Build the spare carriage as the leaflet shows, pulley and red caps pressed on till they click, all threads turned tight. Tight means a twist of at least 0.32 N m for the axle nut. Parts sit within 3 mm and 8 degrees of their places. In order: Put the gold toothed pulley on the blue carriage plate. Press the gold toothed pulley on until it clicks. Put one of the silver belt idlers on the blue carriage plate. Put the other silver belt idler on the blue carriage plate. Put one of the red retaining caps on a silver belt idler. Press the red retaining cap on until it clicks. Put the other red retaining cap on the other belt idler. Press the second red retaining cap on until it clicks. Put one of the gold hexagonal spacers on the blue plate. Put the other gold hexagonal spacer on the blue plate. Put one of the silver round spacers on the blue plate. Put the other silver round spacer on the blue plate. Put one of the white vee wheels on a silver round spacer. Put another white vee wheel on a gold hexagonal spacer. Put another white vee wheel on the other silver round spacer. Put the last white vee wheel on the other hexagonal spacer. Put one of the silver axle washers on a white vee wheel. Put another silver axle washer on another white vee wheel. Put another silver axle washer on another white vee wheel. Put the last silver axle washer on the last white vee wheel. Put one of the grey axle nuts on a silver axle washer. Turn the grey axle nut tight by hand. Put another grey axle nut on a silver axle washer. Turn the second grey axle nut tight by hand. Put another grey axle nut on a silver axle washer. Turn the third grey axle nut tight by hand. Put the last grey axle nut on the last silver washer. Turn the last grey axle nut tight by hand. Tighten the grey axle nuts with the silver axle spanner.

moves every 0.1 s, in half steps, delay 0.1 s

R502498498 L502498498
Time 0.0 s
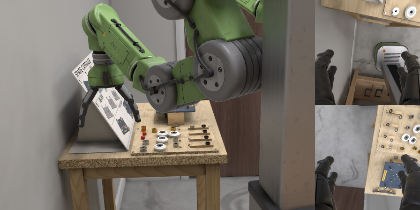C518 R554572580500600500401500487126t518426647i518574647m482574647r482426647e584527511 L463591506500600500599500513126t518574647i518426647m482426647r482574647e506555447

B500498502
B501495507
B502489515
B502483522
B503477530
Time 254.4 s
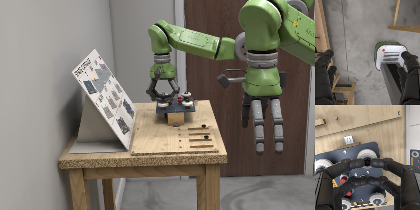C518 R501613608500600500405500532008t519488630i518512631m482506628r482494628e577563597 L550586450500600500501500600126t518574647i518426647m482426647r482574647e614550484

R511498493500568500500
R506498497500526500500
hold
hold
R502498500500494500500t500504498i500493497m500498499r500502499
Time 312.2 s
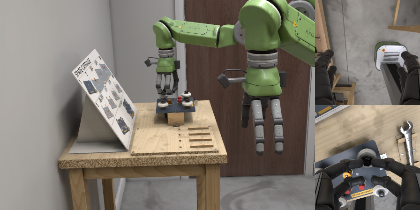C518 R505612631500600500537500593012t518486630i518514631m482513631r482486630e578551606 L550586450500600500501500600126t518574647i518426647m482426647r482574647e614551484

R491500489500606500500t500508494i500486490m500488492r500512492
R487500491500612500500t500513490i500479484m500482486r500518487
R485498495500614500500t500512492i500481487m500486490r500514491
R484496500500614500500t501512493i500481489m500487493r500512493
R484496502502614500500t501511494i500482491m500488494r500511494
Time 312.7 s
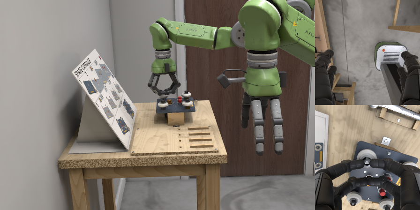C518 R502613628500600499598500518007t518488629i518511629m482506626r482494626e576553606 L550586450500600500501500600126t518574647i518426647m482426647r482574647e614551484

R486496505502612500500i500483491m500489494r500510495
R487498509500612500500t500510494i500485491m500491494r500509495
R489498513500614500500t500509495i500487493m500493496r500507496
R493498515500614500500t500507496i500488494m500495497r500506498
R496498517500612500500i500490494r500504498
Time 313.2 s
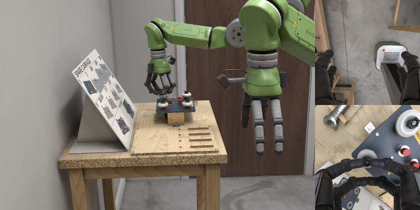C518 R498612629501600499573499432007t519488630i518511630m482505627r482494627e571552607 L550586450500600500501500600126t518574647i518426647m482426647r482574647e614551484

R500498518500614500500t499506497i500491495m500497498r500503499
R504498518502614500500t499505497
R508498517502614500500i500491496m500497499r500502499
R510498517500612500500m500497499
R514500515500614500500i500492496
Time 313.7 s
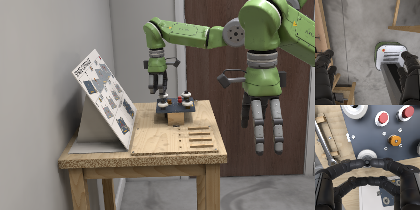C518 R496612634501600500469500405008t518488630i518512631m482506628r482494628e570552609 L550586450500600500501500600126t518574647i518426647m482426647r482574647e614551484

R515500512500612500500m500498498r500502499
R519500508500612500500
R521500506500612500500
R520498502500614500500
R520498498500614500500i500490495m500497498r500503498
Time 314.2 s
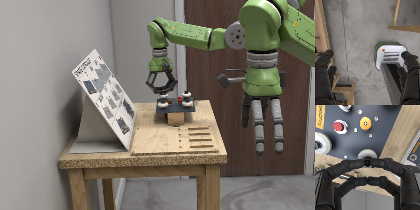C518 R500612637500600499402500478009t518488630i518512631m482506628r482493628e572555611 L550586450500600500501500600126t518574647i518426647m482426647r482574647e614551484

R519498494500614500500m500496498
R519500492500612500500
R515498488500604500500
R509498491500568498500
hold
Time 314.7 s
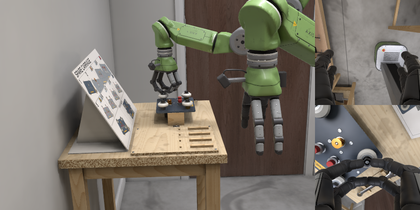C518 R504612636500600500430500571008t518488630i518512631m482506628r482493627e576560609 L550586450500600500501500600126t518574647i518426647m482426647r482574647e614551484

R502498498500504500500
Rt501504498i500493497m500499500r500501500
Rt501502499i500495498m500501501r500499501
hold
hold
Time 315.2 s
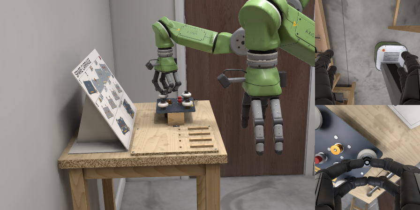C518 R504612636500600500439500579009t519487630i518512631m482507628r482493628e576560609 L550586450500600500501500600126t518574647i518426647m482426647r482574647e614551484

R502500500500496500500t500502499i500497499
R502500500500484500500t500501500i500499500
R498498504500448500500t500499500i500501500r500499500
R491498507500410500500t500498500i500501500m500502500r500498500
R487500507500392500500t500497500i500502500m500503500r500497500
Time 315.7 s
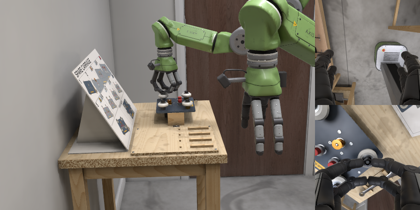C518 R504612636500600499420501561012t519487631i518514632m482507629r482492629e576559609 L550586450500600500501500600126t518574647i518426647m482426647r482574647e614551484

R486498505500388502500t500497500i500502500m500504500r500497500
R486496501500386502500t500497500i500504499m500504500r500497500
R486496497500386502500i500503499
R485498493500388500500t500499500i500501500m500504501r500496501
R487498491500388500500m500504501r500496501
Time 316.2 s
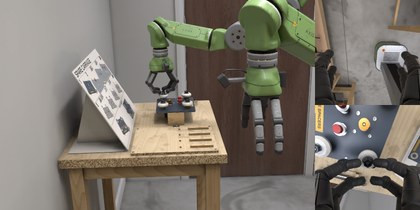C518 R499612637500600499407500463020t519482631i518518631m482512629r482488629e572555610 L550586450500600500501500600126t518574647i518426647m482426647r482574647e614551484

R489498489500388500500t500501500i500499500r500496502
R493498487500386502500m500503501
R494498484500386502500
R498498482500388500500
R502496482500388500500
